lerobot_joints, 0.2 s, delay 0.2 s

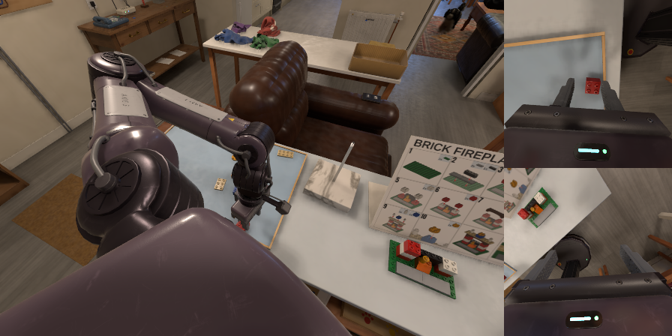R joints -23 141 33 102 -76 43 138, 471 -302 353, 3 -1 -100, -10 -100 1, 110. L joints 106 85 -128 142 -75 -16 72, 257 284 70, 0 -1 -100, -95 -31 1, 46. Torso joints 768. Base. Head 54 50. Camera 99 63 634, 37 51 -77, 81 -59 0
{"right_j1.pos": -22.5, "right_j2.pos": 141.1, "right_j3.pos": 32.9, "right_j4.pos": 101.5, "right_j5.pos": -76.4, "right_j6.pos": 42.7, "right_j7.pos": 138.2, "right_grip.pos": 100, "left_j1.pos": 105.8, "left_j2.pos": 85.0, "left_j3.pos": -127.9, "left_j4.pos": 142.1, "left_j5.pos": -74.5, "left_j6.pos": -16.2, "left_j7.pos": 72.4, "left_grip.pos": 42, "t1.pos": 768.4, "forward.pos": 0.0, "left.pos": 0.0, "turn_left.pos": 0.0, "pan.pos": 53.9, "tilt.pos": 50.5}

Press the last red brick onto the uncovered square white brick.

{"right_j1.pos": -22.8, "right_j2.pos": 141.3, "right_j3.pos": 32.9, "right_j4.pos": 101.2, "right_j5.pos": -76.2, "right_j6.pos": 42.7, "right_j7.pos": 138.1, "right_grip.pos": 100, "left_j1.pos": 103.1, "left_j2.pos": 94.0, "left_j3.pos": -129.7, "left_j4.pos": 141.7, "left_j5.pos": -73.4, "left_j6.pos": -21.3, "left_j7.pos": 62.7, "left_grip.pos": 42, "t1.pos": 768.5, "forward.pos": 0.0, "left.pos": 0.1, "turn_left.pos": 0.0, "pan.pos": 53.9, "tilt.pos": 50.4}
